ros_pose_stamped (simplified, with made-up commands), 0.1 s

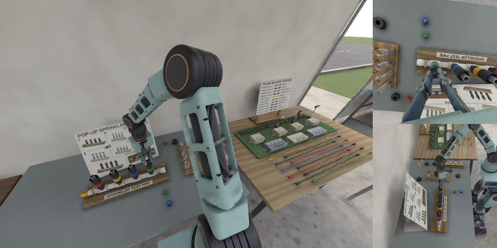R 459 168 175, 0 0 -100, -36 93 0, 17. Base. Camera 1 106 754, 74 -27 -62, -34 -94 0
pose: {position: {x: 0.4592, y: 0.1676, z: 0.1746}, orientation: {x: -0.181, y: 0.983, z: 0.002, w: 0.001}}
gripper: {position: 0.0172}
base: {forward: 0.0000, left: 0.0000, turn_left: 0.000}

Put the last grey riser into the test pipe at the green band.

pose: {position: {x: 0.4591, y: 0.1677, z: 0.1736}, orientation: {x: -0.181, y: 0.983, z: 0.002, w: 0.001}}
gripper: {position: 0.0493}
base: {forward: -0.0001, left: -0.0001, turn_left: 0.000}
